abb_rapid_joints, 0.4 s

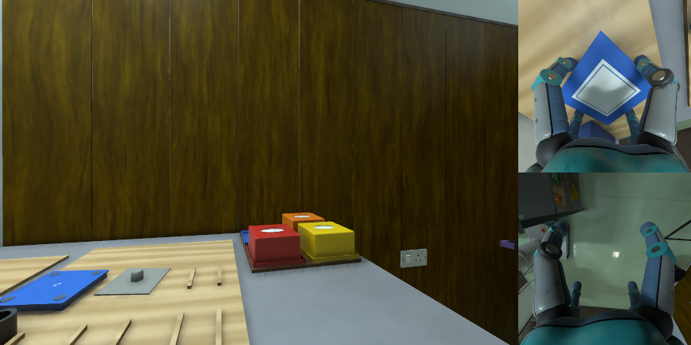R joints 95 85 -108 55 -60 83 -75, 471 -629 154, 0 6 -100, -52 -85 -5, 122, tips 0 -68 124, 67 0 125, 0 68 124, -67 0 124. L joints 60 85 -66 70 -80 79 -65, 467 592 61, 1 -3 -100, 45 -89 3, 102, tips 0 59 124, 55 0 124, 0 -56 123, -56 0 124. Torso joints 381. Base. Head 0 0. Camera 168 0 245, 100 0 0, 0 -100 0
T_ROB_R: MoveAbsJ [94.8,84.7,-107.5,55.4,-59.9,82.9,-74.6], vmax, fine, tool0;
T_ROB_R: g_MoveTo 122.1;
T_ROB_R: Set_thumb [0.0,-67.9,124.1];
T_ROB_R: Set_index [67.5,0.0,124.6];
T_ROB_R: Set_middle [0.0,67.5,124.4];
T_ROB_R: Set_ring [-67.4,0.0,124.4];
T_ROB_L: MoveAbsJ [59.8,84.6,-65.8,70.5,-80.3,79.1,-64.9], vmax, fine, tool0;
T_ROB_L: g_MoveTo 101.9;
T_ROB_L: Set_thumb [0.0,59.1,124.5];
T_ROB_L: Set_index [54.9,0.0,124.1];
T_ROB_L: Set_middle [0.0,-56.2,123.4];
T_ROB_L: Set_ring [-56.0,0.0,123.7];
Set_torso [380.6];
Set_base [0.0,0.0,0.0];
Set_head [0.1,0.1];

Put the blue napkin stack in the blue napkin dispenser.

T_ROB_R: MoveAbsJ [98.4,88.3,-102.0,66.0,-52.1,88.4,-69.1], vmax, fine, tool0;
T_ROB_R: g_MoveTo 125.3;
T_ROB_R: Set_thumb [0.0,-69.6,123.1];
T_ROB_R: Set_index [69.8,0.0,123.5];
T_ROB_R: Set_middle [0.0,69.9,123.3];
T_ROB_R: Set_ring [-70.0,0.0,123.4];
T_ROB_L: MoveAbsJ [62.9,87.5,-61.3,78.3,-70.0,84.8,-51.5], vmax, fine, tool0;
T_ROB_L: g_MoveTo 87.2;
T_ROB_L: Set_thumb [0.0,51.5,125.5];
T_ROB_L: Set_index [39.8,0.0,123.9];
T_ROB_L: Set_middle [0.0,-38.6,123.4];
T_ROB_L: Set_ring [-40.0,0.0,123.9];
